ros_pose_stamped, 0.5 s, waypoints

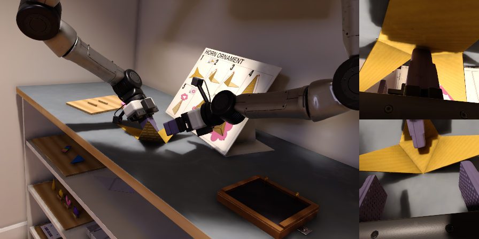R 221 33 73, 44 73 -52, 85 -52 0, 94. L 277 121 23, -35 -58 -73, 85 -52 0, 0. Base. Camera -689 -8 382, 95 5 -31, 8 -99 11
right_pose: {position: {x: 0.2212, y: 0.0328, z: 0.0735}, orientation: {x: -0.761, y: -0.426, z: -0.426, w: 0.241}}
right_gripper: {position: 0.0940}
left_pose: {position: {x: 0.2771, y: 0.1211, z: 0.0228}, orientation: {x: 0.811, y: 0.456, z: -0.319, w: 0.180}}
left_gripper: {position: 0.0000}
base: {forward: 0.0000, left: 0.0000, turn_left: 0.000}

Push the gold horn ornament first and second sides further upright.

right_pose: {position: {x: 0.2350, y: 0.0557, z: 0.0280}, orientation: {x: -0.765, y: -0.432, z: -0.415, w: 0.238}}
left_pose: {position: {x: 0.2759, y: 0.1214, z: 0.0190}, orientation: {x: 0.812, y: 0.456, z: -0.317, w: 0.178}}
left_gripper: {position: 0.0036}
